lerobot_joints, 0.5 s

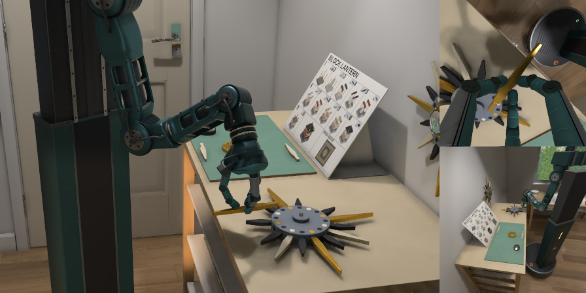R joints -28 5 120 -27 -93 -145, 410 120 85, 0 0 -100, -96 28 0, 19, tips 0 -19 152, 15 9 152, -15 9 152. Torso joints 758. Base. Camera 1293 -741 742, -69 61 -39, 66 75 2
{"j1.pos": -28.1, "j2.pos": 4.6, "j3.pos": 120.1, "j4.pos": -26.7, "j5.pos": -93.2, "j6.pos": -145.1, "grip.pos": 13, "thumb_x.pos": 0.0, "thumb_y.pos": -19.2, "thumb_z.pos": 152.3, "index_x.pos": 14.8, "index_y.pos": 8.5, "index_z.pos": 151.8, "middle_x.pos": -14.9, "middle_y.pos": 8.6, "middle_z.pos": 152.2, "t1.pos": 758.2, "forward.pos": 0.0, "left.pos": 0.0, "turn_left.pos": 0.0}

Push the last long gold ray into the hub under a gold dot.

{"j1.pos": -28.4, "j2.pos": 4.6, "j3.pos": 120.1, "j4.pos": -26.9, "j5.pos": -93.4, "j6.pos": -144.9, "grip.pos": 3, "thumb_x.pos": 0.0, "thumb_y.pos": -15.5, "thumb_z.pos": 150.7, "index_x.pos": 14.4, "index_y.pos": 7.3, "index_z.pos": 151.7, "middle_x.pos": -13.9, "middle_y.pos": 6.6, "middle_z.pos": 151.7, "t1.pos": 758.2, "forward.pos": 0.0, "left.pos": 0.0, "turn_left.pos": -3.3}
